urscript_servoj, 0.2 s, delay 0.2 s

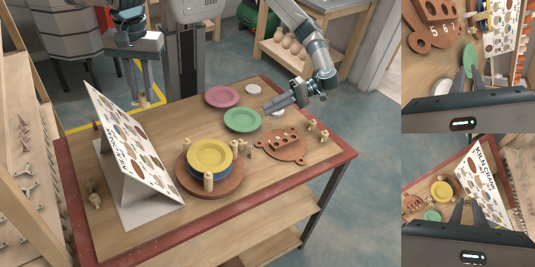R joints 110 44 -97 58 -82 103 50, 711 -472 1179, 0 0 -100, -59 -81 0, 26. L joints 52 27 -56 69 119 -72 7, 641 22 886, -20 -89 -41, -9 -40 91, 21. Torso joints 733. Base. Camera 1323 -612 1640, -64 32 -70, 45 89 -1
servoj([1.9223, 0.7745, -1.6953, 1.0139, -1.4282, 1.8041, 0.8695]) # right
rq_move(203) # right
servoj([0.9007, 0.4714, -0.9850, 1.2092, 2.0715, -1.2546, 0.1288]) # left
rq_move(214) # left
set_torso([0.733])
set_base([0.000, 0.000, 0.0000])

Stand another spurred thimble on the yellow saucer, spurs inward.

servoj([1.8784, 0.6737, -1.6622, 1.1322, -1.3954, 1.7592, 1.0523]) # right
rq_move(255) # right
servoj([0.9005, 0.4717, -0.9850, 1.2100, 2.0713, -1.2539, 0.1293]) # left
